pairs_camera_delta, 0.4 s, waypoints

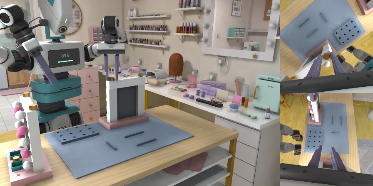R -339 -54 926, 37 81 45, 50 23 -84, 33. L -136 -75 1168, -1 96 27, -99 2 -11, 34. Base. Camera 503, 1 -96 -27

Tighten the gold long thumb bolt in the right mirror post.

R: position x=+0 y=+0 z=+0 rotation rx=-0.1 ry=+0.0 rz=-0.1 | L: position x=+0 y=+0 z=+0 rotation rx=+0.2 ry=-31.9 rz=-8.8 | base forward=+0 left=+0 turn_left=+0.0
